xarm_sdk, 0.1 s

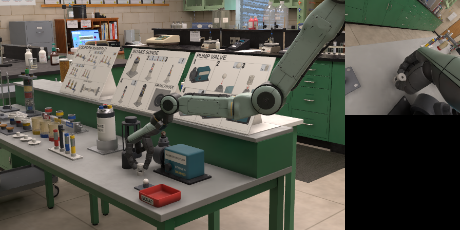R 726 204 40, 0 0 -100, 95 30 0, 20, tips 20 36 148, 31 75 149, 8 75 149, -13 52 67. Base. Camera -402 1423 578, 61 -76 -21, -78 -62 -2
arm.set_servo_cartesian([726.4, 204.4, 40.3, -179.9, -0.1, 107.4])
arm.set_gripper_position(146)
arm.move_thumb(19.8, 35.7, 148.3)
arm.move_index(30.6, 74.5, 149.4)
arm.move_middle(7.6, 74.6, 149.5)
arm.move_ring(-13.4, 51.9, 67.3)
base.move(0.0, 0.0, 0.0)

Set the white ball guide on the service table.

arm.set_servo_cartesian([726.3, 204.2, 40.0, -179.9, -0.1, 107.4])
arm.set_gripper_position(33)
arm.move_thumb(19.5, 41.0, 147.4)
arm.move_index(30.2, 72.4, 148.9)
arm.move_middle(7.6, 71.6, 148.7)
arm.move_ring(-13.3, 51.1, 67.0)
